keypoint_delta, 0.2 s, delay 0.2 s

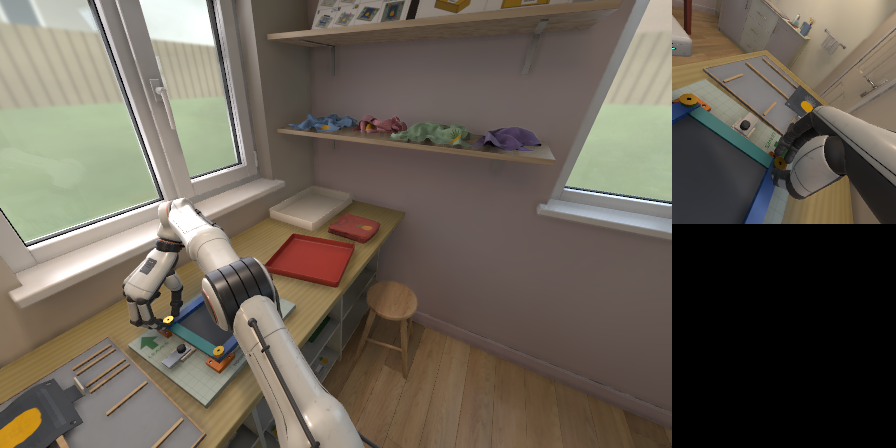R -475 587 509, 0 100 0, -43 -1 -90, 20, tips 21 45 176, 34 88 177, 8 85 176, -14 61 79, -31 59 73. Base. Camera 1452, 0 49 87, 100 0 0

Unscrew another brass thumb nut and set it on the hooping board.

R500501500503500505499500496t501498499i500501500m500504501r500499502l501499503 B500500500
